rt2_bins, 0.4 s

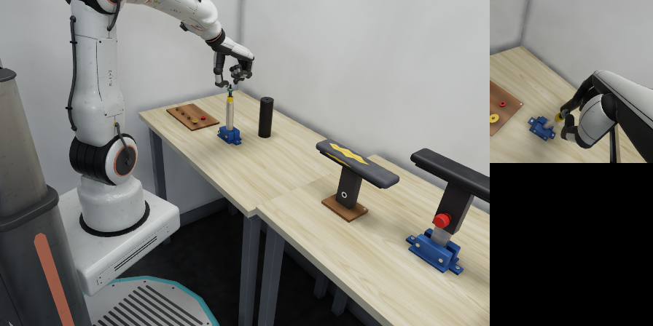R 643 65 949, 4 -1 -100, 97 -25 4, 10, tips 25 44 155, 25 89 157, 9 62 103, -14 58 91, -31 56 82. Base. Camera -379 -671 1424, 71 46 -53, 57 -82 4

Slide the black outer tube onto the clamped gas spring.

0 128 128 157 128 128 128 236 128 128 128 128 128 128 128 128 129 128 127 130 128 128 130 128 128 128
